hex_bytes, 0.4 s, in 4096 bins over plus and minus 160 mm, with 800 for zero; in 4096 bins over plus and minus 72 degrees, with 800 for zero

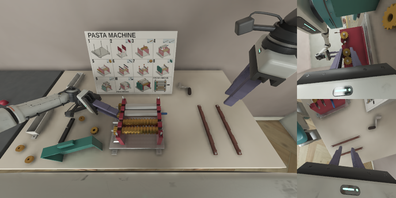R 270 275 216, 1 100 0, 47 0 88, 37. L -134 398 218, 91 0 -42, 1 100 0, 29. Base. Head 0 53. Camera 493, 0 80 60, 100 0 0

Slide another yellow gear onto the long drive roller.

800800800800800800B618007FF7FD8018037FFB1A800800800800800
